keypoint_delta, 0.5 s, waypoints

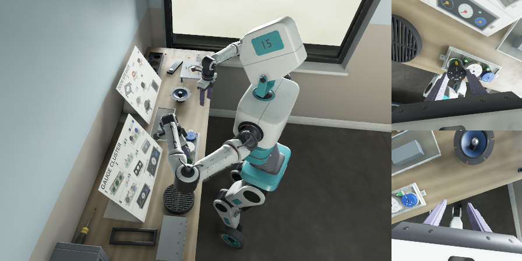R 87 1100 1208, -1 100 1, 56 0 83, 65. L -24 1119 846, 26 96 11, -42 0 91, 57. Base. Camera 1225, 2 75 66, 100 -3 0

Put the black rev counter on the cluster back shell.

R500500500 L513549512535500478477500473
